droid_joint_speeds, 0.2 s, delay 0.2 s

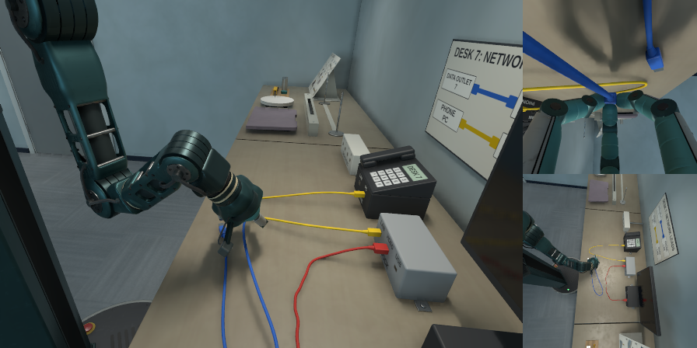R joints 58 2 127 30 -99 -140, 365 -160 63, 47 56 -69, -44 82 37, 7, tips 0 -15 151, 14 8 151, -4 2 151. Torso joints 593. Base. Camera 136 -651 434, 42 79 -46, 89 -45 3

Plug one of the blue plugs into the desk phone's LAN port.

[-0.51, -0.31, 0.39, -0.95, 0.20, 1.12, 1.00, 0.000, 0.000, 0.000, 0.000, 0.000, 0.000, 0.000, 0.000, 0.000, 0.000, 0.000, 0.000, 0.00]
